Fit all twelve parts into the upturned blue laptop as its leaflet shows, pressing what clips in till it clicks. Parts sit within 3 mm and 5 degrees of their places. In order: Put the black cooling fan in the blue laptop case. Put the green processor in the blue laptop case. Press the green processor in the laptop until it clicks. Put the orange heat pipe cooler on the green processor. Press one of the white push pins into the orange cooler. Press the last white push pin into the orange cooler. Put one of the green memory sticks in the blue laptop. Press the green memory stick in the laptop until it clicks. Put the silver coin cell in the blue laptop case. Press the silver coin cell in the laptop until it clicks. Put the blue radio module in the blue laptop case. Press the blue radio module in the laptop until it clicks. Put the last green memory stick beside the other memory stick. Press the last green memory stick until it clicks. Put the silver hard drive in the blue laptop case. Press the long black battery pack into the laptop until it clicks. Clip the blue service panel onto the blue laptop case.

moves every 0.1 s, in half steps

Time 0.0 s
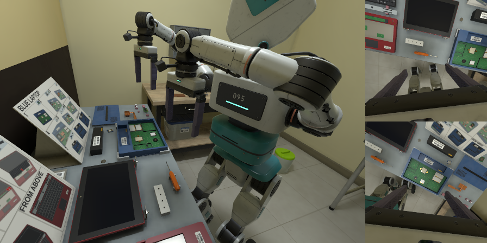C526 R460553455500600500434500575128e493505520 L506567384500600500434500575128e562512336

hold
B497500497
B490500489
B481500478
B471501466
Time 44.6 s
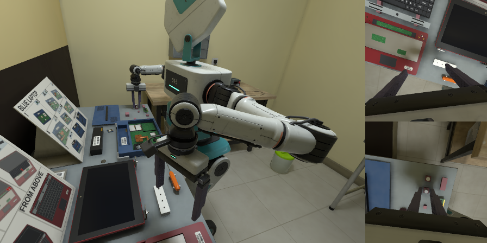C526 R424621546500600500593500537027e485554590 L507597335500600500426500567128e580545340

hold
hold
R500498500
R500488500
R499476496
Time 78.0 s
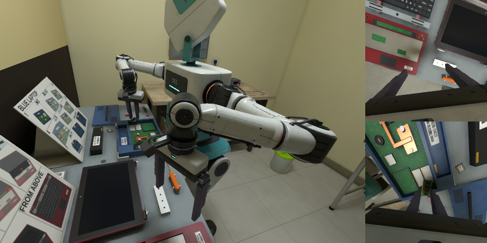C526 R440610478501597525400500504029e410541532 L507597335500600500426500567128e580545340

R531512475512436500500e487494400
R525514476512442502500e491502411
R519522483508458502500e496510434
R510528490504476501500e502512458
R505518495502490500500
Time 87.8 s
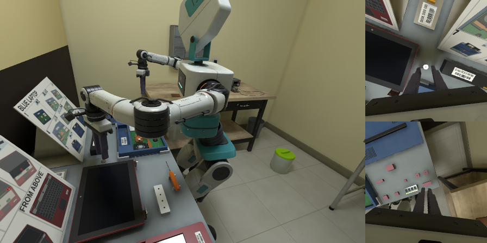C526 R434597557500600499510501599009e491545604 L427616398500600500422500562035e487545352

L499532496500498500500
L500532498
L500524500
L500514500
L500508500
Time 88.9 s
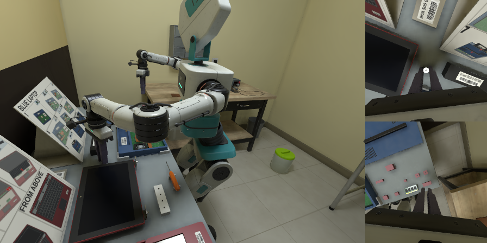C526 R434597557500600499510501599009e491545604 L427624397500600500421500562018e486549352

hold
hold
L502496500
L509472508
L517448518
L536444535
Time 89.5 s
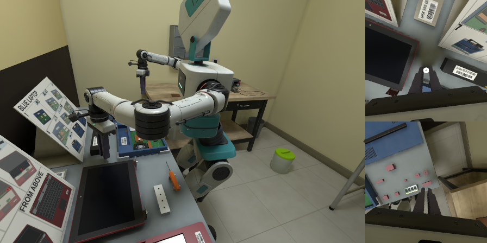C526 R434597557500600499510501599009e491545604 L430616400499600500421500562018e487546352

L555454551
L566466562
L569476566
L571484567e490482510
L571490567
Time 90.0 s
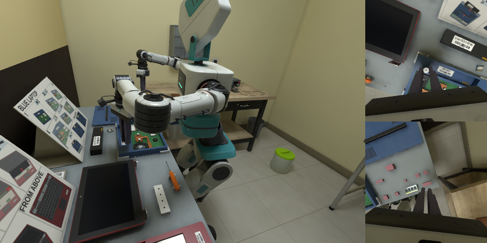C526 R434597557501600499510500599009e491545604 L449608417499600499421500562018e487541352

L571496567
L571500567
L570506569
L569512566
L564518561
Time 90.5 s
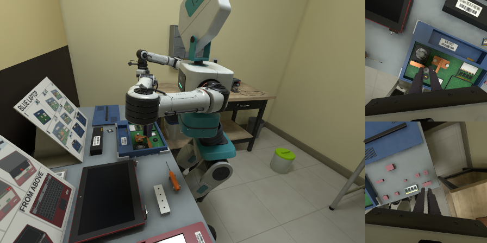C526 R434597557501600500510500599009e491545604 L468610435499600499421500562018e479541360

L555526551
L536532533
L517532518
L505520507
hold
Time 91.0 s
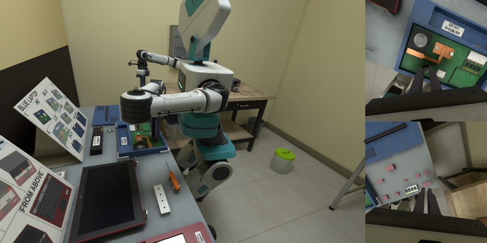C526 R434597557500600499510500599009e491545604 L475617442500600500421500562018e473544367

L500500498
hold
hold
L500506500
L498514498
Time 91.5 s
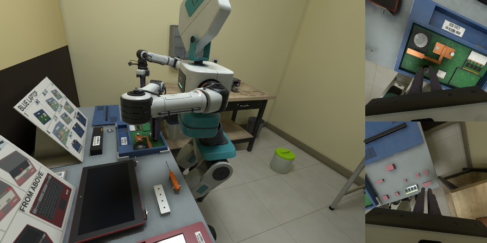C526 R434597557500600499510501599009e491545604 L475618442500600500421500562018e473545367

L498514498
L500510500500500500510
hold
L500502500
hold
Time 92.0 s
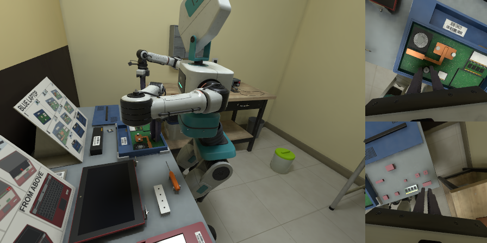C526 R434597557500600499510501599009e491545604 L475619442500600500421500562027e473546367

hold
hold
hold
L498494500
L498486502e500484500
L500486502
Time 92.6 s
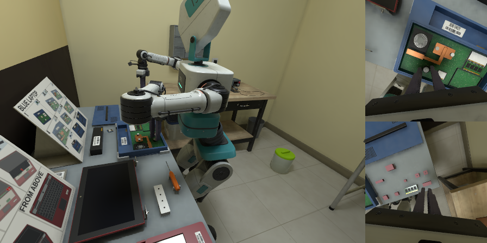C526 R434597557500600499510500599009e491545604 L475618442500600500421500562028e473545367

hold
hold
L500500500500500500472
hold
hold
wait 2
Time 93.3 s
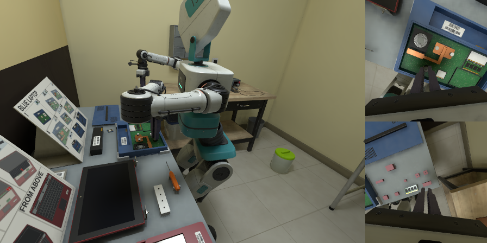C526 R434597557500600499510501599009e491546604 L475617442500600500421500562003e473544367

hold
hold
L500510500
L500518500
L500522500
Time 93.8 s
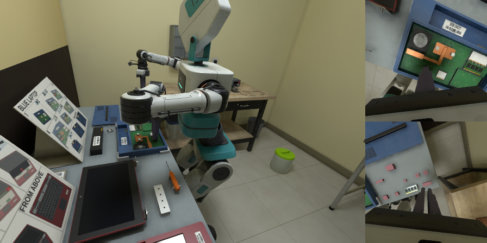C526 R434597557500600499510500599009e491546604 L475619442500600500421500562000e473545367

L500522500
L502522498
L502522498
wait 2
L500506498
L498490500500500498540
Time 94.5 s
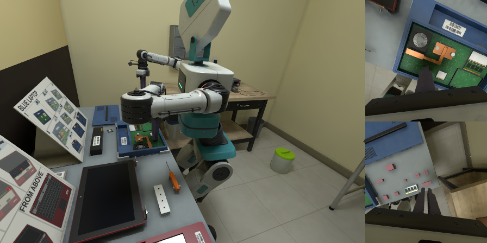C526 R434597557500600499510501599009e491546604 L475619442500600500421500562000e473545367

L487468504500502498540
L470452508500504500540
L442456515500506500540
L419470521500508500524
L408482525500508500500
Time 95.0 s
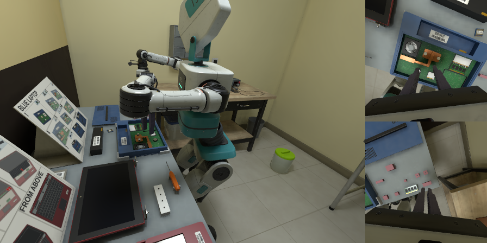C526 R434597557500600499510500599009e491546604 L463609445501600500424500565045e471541370

L408488525500508502500
L408494525500508502500
L406498525500510502500
L406502525500510502500
L406504525500508502500e480496553
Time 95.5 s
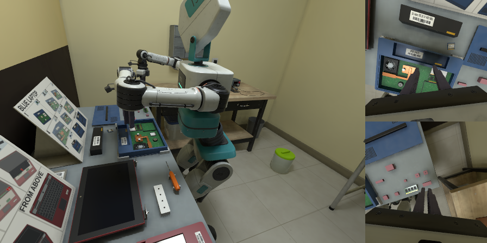C526 R434597557500600500510500599009e491546604 L437607452501600500430501571045e465541383

L405510527502508502500
L405512527502508502500
L414520522500508502500
L425526518499508504500
L446530514
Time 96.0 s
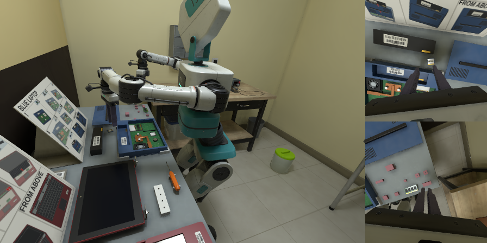C526 R434597557500600500510500599009e491546604 L413612459502600500436501577045e460544402

L468530508499502504500
L485518503
L496506501
hold
hold
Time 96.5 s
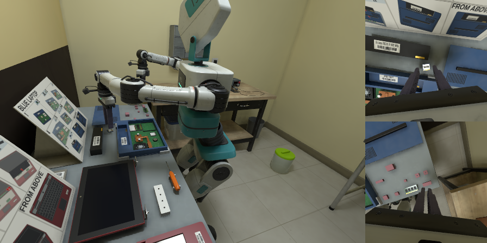C526 R434597557500600499510500599009e491546604 L409616460500600500436500577045e460546406

hold
L498520500
L498536502502502500500
L500536502
L500526500
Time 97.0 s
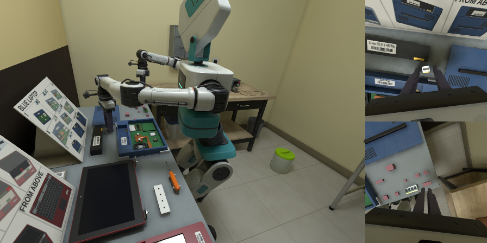C526 R434597557500600499510500599009e491546604 L408621460500600500437500578045e460549406

L500514500
L500508502
hold
hold
L502500500500500500474
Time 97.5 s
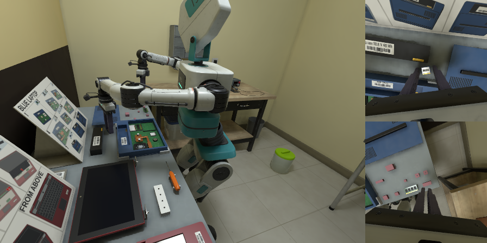C526 R434597557500600499510500599009e491546604 L408624461500600500437500578045e460550406

hold
hold
hold
hold
hold
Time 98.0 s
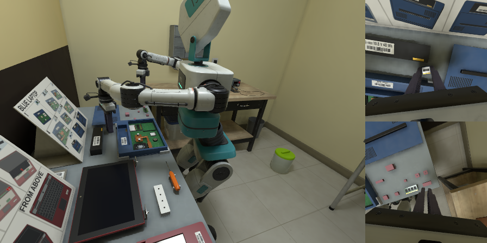C526 R434597557500600499510500599009e491546604 L409624461500600500437500578029e460550406

L500494498
L502468498
L509438498500502500500
L528424491500508500500
L552428484500514498500
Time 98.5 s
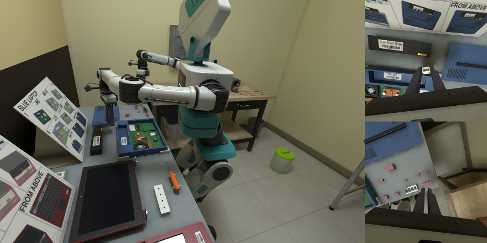C526 R434597557500600499510501599009e491546604 L413610459499600500440499580029e460544401

L574446484500516498500
L590468487498518498500
L600484489498516498500
L603496493501514496500
L603504495501514496500
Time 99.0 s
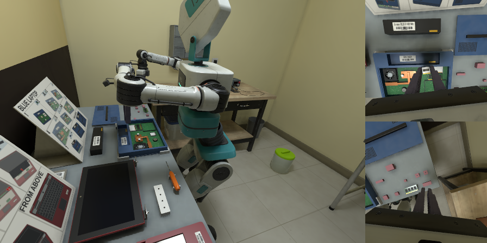C526 R434597557501600499510501599009e491546604 L439604456499600501453499588029e464539386

L602510499498512498500
L602518501498510498500
L600524501500510498500
L589534501500510498500
L577540503
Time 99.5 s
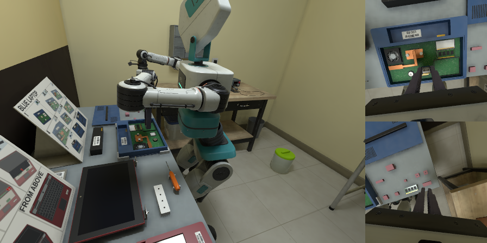C526 R434597557500600499510501599009e491546604 L465610455499600500462499592029e466541380

L548542503501504496500
L522538502
L508524500
hold
hold
hold
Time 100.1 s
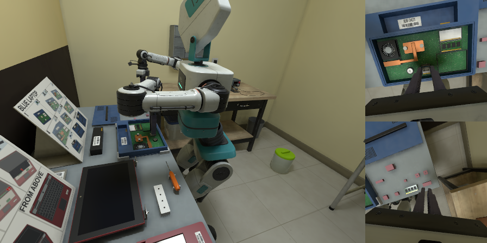C526 R434597557500600499510501599009e491546604 L470617455501600501463500593029e466545380

L500506500500500502500
L500514500
L500514500
L500510500498500500510
L500506500498500500509
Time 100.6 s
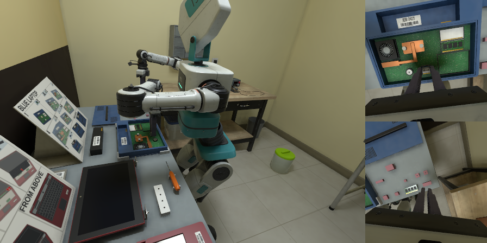C526 R434597557500600499510500599009e491546604 L470619455500600500463500593029e466546381

hold
hold
hold
hold
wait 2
L500500500
